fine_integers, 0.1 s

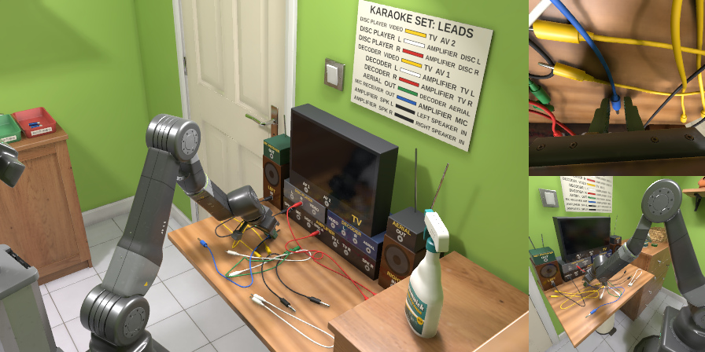R 670 39 817, 55 1 -84, -1 100 0, 21. Base. Camera -393 -850 1822, 66 57 -49, 65 -76 -1
67024,3917,81746,-96,25622,51,2065,0,0,0

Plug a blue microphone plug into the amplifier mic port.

67035,3868,81672,-150,25624,57,0,-1,-1,0
